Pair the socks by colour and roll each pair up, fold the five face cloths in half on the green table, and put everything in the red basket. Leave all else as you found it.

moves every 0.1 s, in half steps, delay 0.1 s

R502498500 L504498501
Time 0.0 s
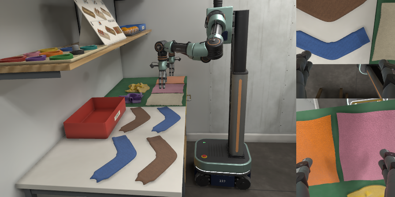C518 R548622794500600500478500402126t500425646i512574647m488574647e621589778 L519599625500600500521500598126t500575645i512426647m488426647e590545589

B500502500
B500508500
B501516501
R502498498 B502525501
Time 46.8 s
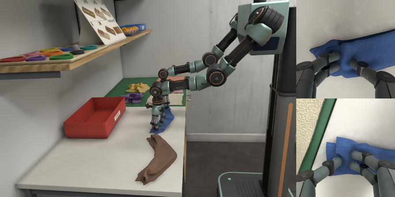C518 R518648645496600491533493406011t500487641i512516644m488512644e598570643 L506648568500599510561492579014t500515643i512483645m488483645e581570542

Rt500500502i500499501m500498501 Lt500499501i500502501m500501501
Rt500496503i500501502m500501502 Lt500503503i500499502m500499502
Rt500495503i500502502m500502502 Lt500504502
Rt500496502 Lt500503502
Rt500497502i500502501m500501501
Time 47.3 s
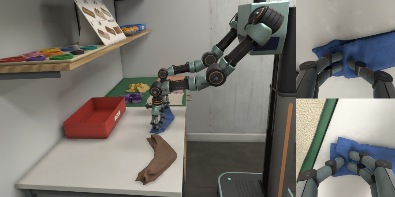C518 R518648645497600492533493406007t500487643i512514645m488510645e597569643 L506648567500600510561492579010t500513644i512486646m488486645e581570542

Rt500497501m500502501 Li500499501m500498501
Rt500497501i500502501 Lt500501501
hold
Rt500498501m500501501
hold
Rt500498501
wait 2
R502500500
hold
Rm500501500
R502498500t500498501i500501501 Lm500498501
R502494500t500495501i500504501m500504500 L502496500t500503500i500497500m500496501
R502486500498502502500t500490502i500508501m500510501 L502490500t500509500i500491500m500491501
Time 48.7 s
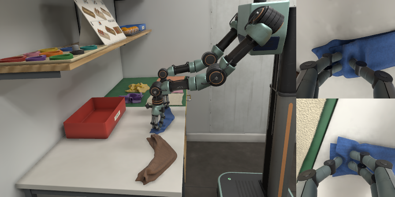C518 R518648645497600492533493406012t500485644i512516646m488512646e597569643 L506648567500600510561492579012t500515645i512485646m488486645e581570542

R504470501495506503500t500487501i500511500m500515500 L502482498t500513500i500487500m500487501
R506458503495508503500i500509500m500513500 L502476498500498500500t500511500
R511454504498514502500 L504474499502496498500m500493500
R517458507502522498500 L504478499503494496500m500497500
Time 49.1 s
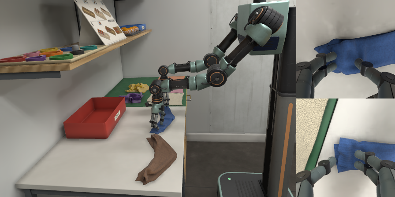C518 R518641646495599490529492405037t500472646i512526647m488526647e600572643 L506644567500600510560492580036t500527645i512474646m488474647e582571542

R530464512505526497500 L503484496503492494500
R544468516505528495500 L499486496503490494500
R553472520505526495500 L501488496503490494500
R555476520505522495500 L502488498501492494500
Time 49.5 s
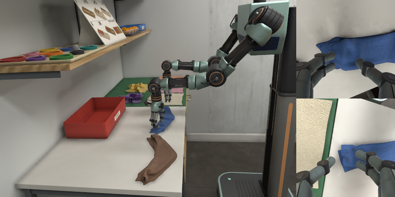C518 R525634649495600494510494401040t500471646i512528647m488528647e606577642 L506641567503599512554488583039t500529645i512472646m488472646e581570541

R557478520505520497500 L502488498501494494500
R559480523505518497500 L503490496503494496500
R557480520505516497500 L503492496503494496500
R556480518503516496500 L503492496501494496500
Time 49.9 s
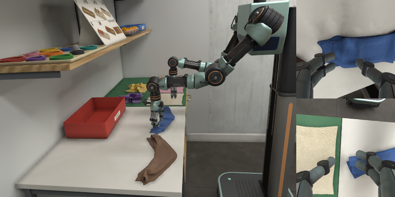C518 R537630653497600498495497400040t500471646i512528647m488528647e616582642 L506640566506599514550485585039t500529645i512472646m488472646e579569540

R554482518503514496500 L501492496500496498500
R546486516503512496500 L500494498500496498500
R532490512503508496500 L502496498
R521494508 L502496498502498498500
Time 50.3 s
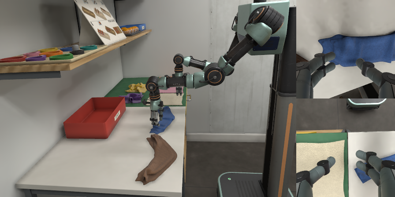C518 R547626657499600500485500401040t500471646i512528647m488528647e624586644 L506639566508599514547484587039t500529645i512472646m488472646e578568540

R511496504500502498500
L502498498500500500500
hold
hold
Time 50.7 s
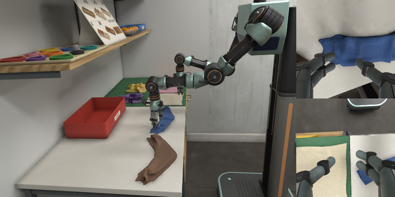C518 R549626658500600500484500401040t500471646i512528647m488528647e626586645 L506639566508599515546483587039t500529645i512472646m488472646e578568539

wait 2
L503498496
B501499500
L503498494 B501497500
L503496494 B501497500
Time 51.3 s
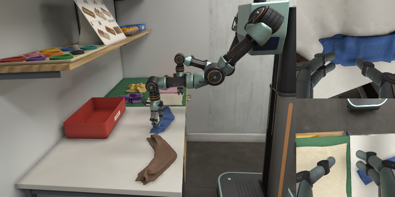C518 R549626658500600500484500401040t500471646i512528647m488528647e626586645 L506639565508599515546483587039t500529645i512472646m488472646e578568539

L505496493 B502496500
L506496491 B502496500
L504500489 B502495500
L504498489 B502495500
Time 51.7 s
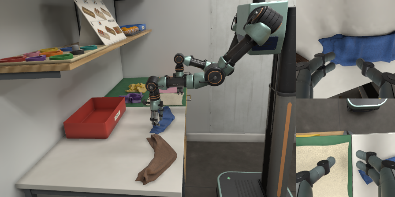C518 R549626660500600500484500401040t500471646i512528647m488528647e625586646 L506638566508599515546483587039t500529645i512472646m488472646e579569540

L506498487 B503494500
L506498487 B503494500
L507498485 B503493500
L507496485 B503492500
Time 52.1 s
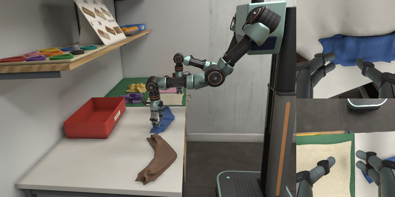C518 R548626662500600500484500401040t500471646i512528647m488528647e625586649 L506639565508599515546483587039t500529645i512472646m488472646e579571541

L507498483 B504492500
L507498481 B504492500
L507498481 B504491500
L508498479 B505490500
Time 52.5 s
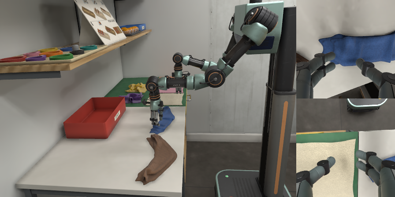C518 R547626666500600500484500401040t500471646i512528647m488528647e624586652 L506638565508599515546483587039t500529645i512472646m488472646e579572542

L508498479 B505490500
L510500477 B505489500
L510498475 B505489500
L509496475 B505488500
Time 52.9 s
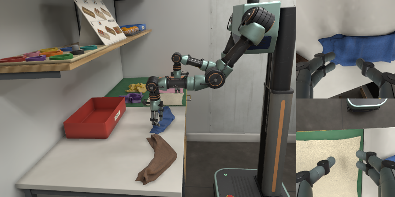C518 R546626671500600500484500401040t500471646i512528647m488528647e622586657 L506639566508599515546483587039t500529645i512472646m488472646e580574544

L509498475 B506488500
L511500473 B506487500
L509498475 B506487500
L509498471 B506487500
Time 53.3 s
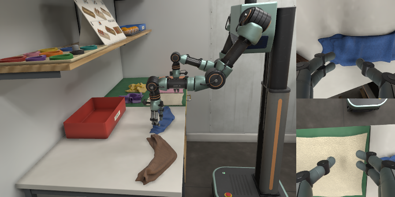C518 R544626675500600500484500401040t500471646i512528647m488528647e621586663 L506639566508599515546483587039t500529645i512472646m488472646e580576546

L512498470 B507486500
L511498472 B507486500
L509498471 B506486500
L512498470 B506486500
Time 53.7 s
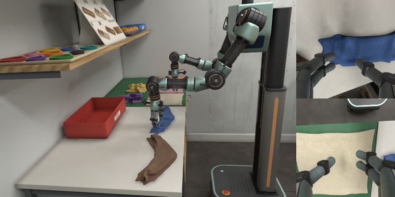C518 R542626682500600500484500401040t500471646i512528647m488528647e619586669 L506639566508599515546483587039t500529645i512472646m488472646e581577548

L512498468 B507485500
L510496467 B507485501
L510498469 B507484501
L512498468 B507484500
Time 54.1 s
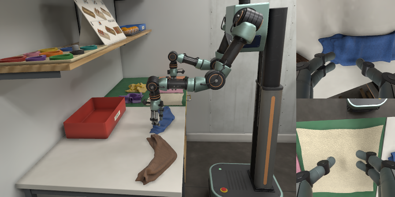C518 R541626689500600500484500401040t500471646i512528647m488528647e617586675 L506638565508599515546483587039t500529645i512472646m488472646e581578549

L512498468 B508484500
L512498468 B508485500
L512500468 B507484500
L510498465 B507484500
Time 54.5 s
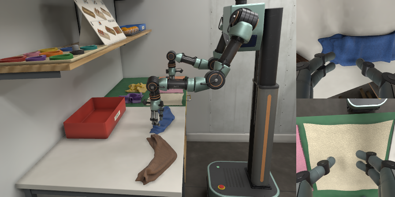C518 R539626696500600500484500401040t500471646i512528647m488528647e615586682 L506639566508599515546483587039t500529645i512472646m488472646e581579551

L512496466 B508484500
L512496468 B508484500
L512498466 B508483500
L510498465 B507483500
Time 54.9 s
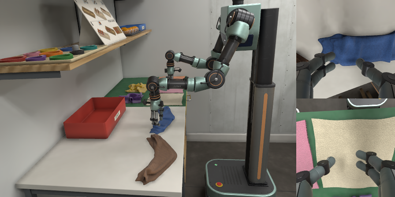C518 R537626702500600500484500401040t500471646i512528647m488528647e613586690 L506638566508599515546483587039t500529645i512472646m488472646e581579553

L512498466 B507483500
L512498466 B508483500
L512498466 B508484500
L510498469 B507484500
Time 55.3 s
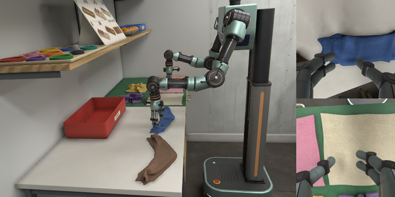C518 R535626711500600500484500401040t500471646i512528647m488528647e611586697 L506638566508599515546483587039t500529645i512472646m488472646e581578554

L510498467 B507484500
L512498466 B508484500
L512498468 B508484500
L512498468 B507484500
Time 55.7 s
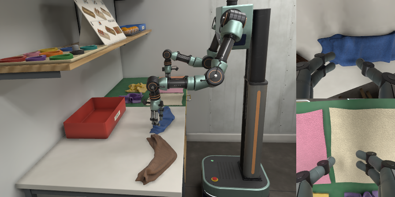C518 R533626717500600500484500401040t500471646i512528647m488528647e609586704 L506639566508599515546483587039t500529645i512472646m488472646e581577556

L512498468 B507484500
L512496468 B507485500
L511496472 B507485500
L510498469 B507485500
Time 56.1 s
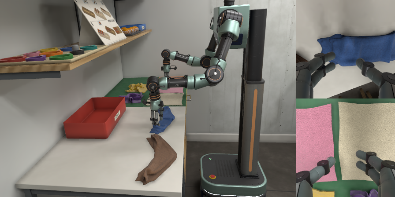C518 R531626725500600500484500401040t500471646i512528647m488528647e607586712 L506638566508599515546483587039t500529645i512472646m488472646e581576558

L512500470 B507485500
L511498472 B506486500
L511498472 B506486500
L509496471 B506487500
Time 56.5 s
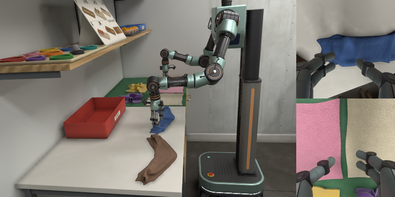C518 R529626732500600500484500401040t500471646i512528647m488528647e606586718 L506639566508599515546483587039t500529645i512472646m488472646e581574560

L509498473 B506487500
L509498475 B506487501
L510498475 B506488501
L510496477 B506489500
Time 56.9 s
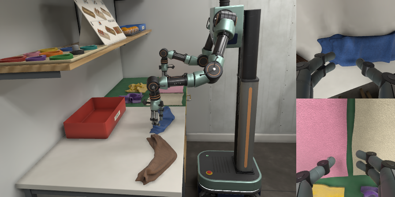C518 R527626737500600500484500401040t500471646i512528647m488528647e604586724 L506639566508599515546483587039t500529645i512472646m488472646e581572562

L508498477 B505489499
L508498477 B505488500
L508496479 B505489500
L509496481 B505490500
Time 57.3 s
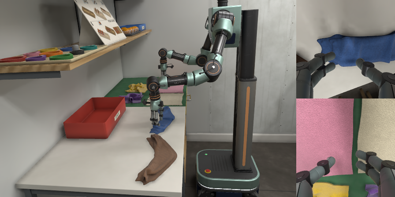C518 R526626742500600500484500401040t500471646i512528647m488528647e603586729 L506639566508599515546483587039t500529645i512472646m488472646e580571564

L507498483 B504491500
L507500481 B504491500
L507498481 B504491500
L509496485 B504492500
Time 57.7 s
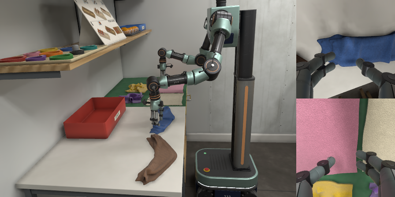C518 R525626746500600500484500401040t500471646i512528647m488528647e601586734 L506639566508599515546483587039t500529645i512472646m488472646e580569566

L506496487 B503493500
L504498489 B503494500
L504498487 B503494500
L506496489 B503494500
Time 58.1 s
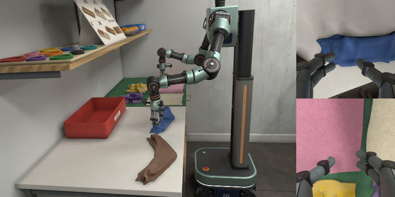C518 R524626750500600500484500401040t500471646i512528647m488528647e600586737 L506639567508599515546483587039t500529645i512472646m488472646e580568568

L506498491 B502495500
L505498493 B502495500
L505496495 B502496500
L505496495 B501497500
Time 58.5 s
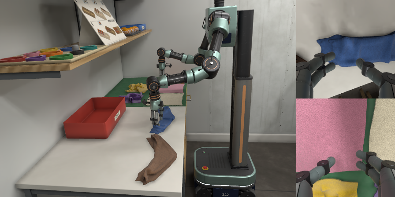C518 R523626752500600500484500401040t500471646i512528647m488528647e600586739 L506639567508599515546483587039t500529645i512472646m488472646e579567569

L503498496 B501498500
L503498496
L502498498 B501499500
hold
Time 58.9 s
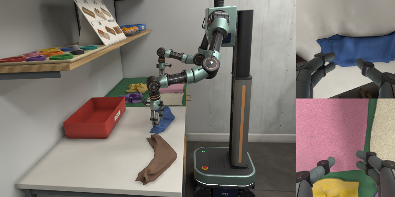C518 R523626753500600500484500401040t500471646i512528647m488528647e599586740 L506639567508599515546483587039t500529645i512472646m488472646e579567569

hold
L504496501
L504496501
hold
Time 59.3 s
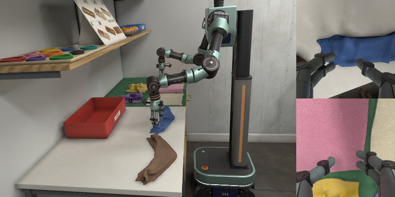C518 R523626753500600500484500401040t500471646i512528647m488528647e599586741 L506639567508599515546483587039t500529645i512472646m488472646e579567569

hold
L500500500t500496500i500504500m500505500
L498504498498500502500
L494506497t500496500i500504500
L493508495496498501500t500496500i500504500m500505500
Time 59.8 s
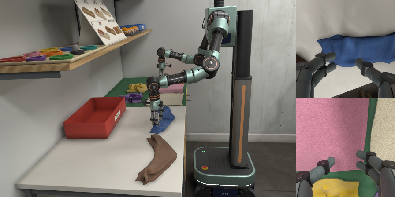C518 R523626753500600500484500401040t500471646i512528647m488528647e599586741 L506639566508599514546484587034t500526645i512475646m488475646e579567570

L493510495495498503500t500496500i500504500m500503500
L493512495495498503500t500494498i500504499m500504499
L493512495495498503500t500498500i500502500m500501500
L491510494495498503500t500495499i500504499m500505499
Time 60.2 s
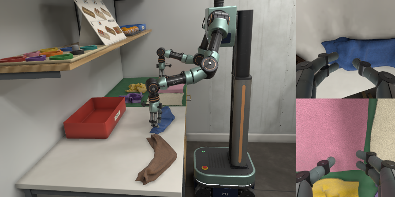C518 R523626753500600500484500401040t500471646i512528647m488528647e599586741 L504641565506599512545486588026t500522645i512478646m488479646e577568571

L491510492495498503500t500501501i500500501m500500501
L493510495496498501500t500496499i500503499m500503499
L495508495496500501500t500503501i500499501m500498501
L496504497
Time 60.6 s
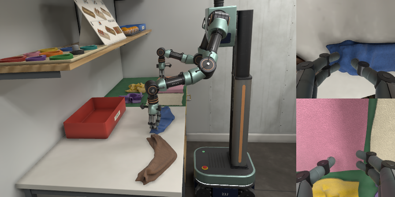C518 R523626753500600500484500401040t500471646i512528647m488528647e599586741 L502645563505599509544490589020t500519645i512481646m488482646e575568574

L500500498498500502500
L502498500
hold
hold
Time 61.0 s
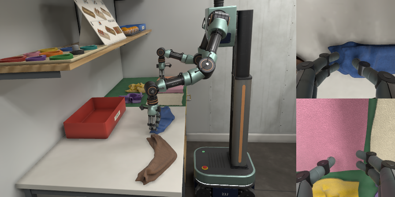C518 R523626753500600500484500401040t500471646i512528647m488528647e599586741 L501646562504600508544491589023t500521645i512480647m488481647e575569574

L502498502
hold
L502500502
L502504502
L504510503
L504512503
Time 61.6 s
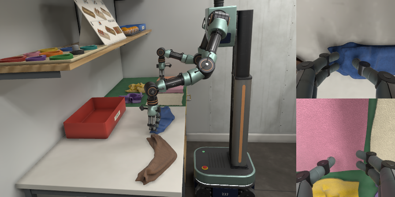C518 R523626753500600500484500401040t500471646i512528647m488528647e599586741 L501647562504600508544491589023t500521645i512480647m488481647e574569575

L502510500
L502506500m500499500
L504504503
L504502503
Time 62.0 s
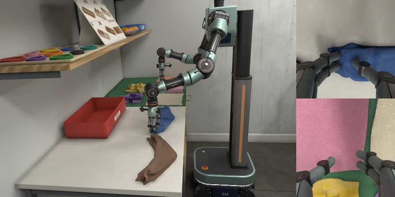C518 R523626753500600500484500401040t500471646i512528647m488528647e599586741 L501648562504600507544492589023t500521645i512481646m488482646e574569576

Li500498500m500498500
Li500498501m500498501
Lm500497501
hold
Li500498501
Li500497501m500497501
Lt500495500i500504500m500504500
L505502505
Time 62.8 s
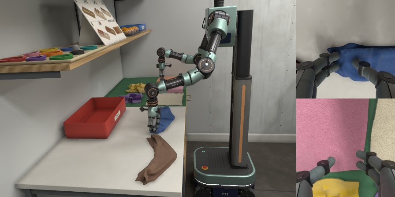C518 R523626753500600500484500401040t500471646i512528647m488528647e599586741 L501648562504600507544492589023t500521645i512481646m488481646e574569576

Lt500495500m500504500
L507502507t500495500i500504500m500504500
L507502507t500495500i500504501m500504501
L507502507t500495500
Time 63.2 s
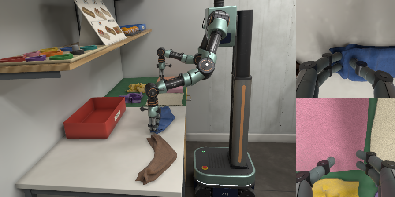C518 R523626753500600500484500401040t500471646i512528647m488528647e599586741 L501648563504600507544492589012t500515645i512486646m488486646e574569576

L507502507t500495500i500504500m500504500
L507502507t500495500i500505500m500505500
Lt500495500i500505500m500505500
L505502505t500495500i500505500m500505500
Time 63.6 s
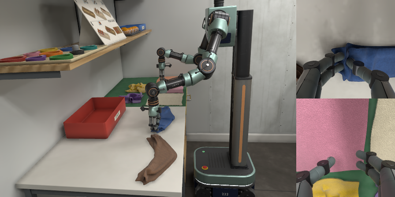C518 R523626753500600500484500401040t500471646i512528647m488528647e599586741 L502648565504600507544492589002t500510646i512490647m488491647e575570576

L505502505t500495500i500505500m500505500
Lt500496500i500506500m500506500
Lt500500499i500506499m500506499
Li500508499m500507499
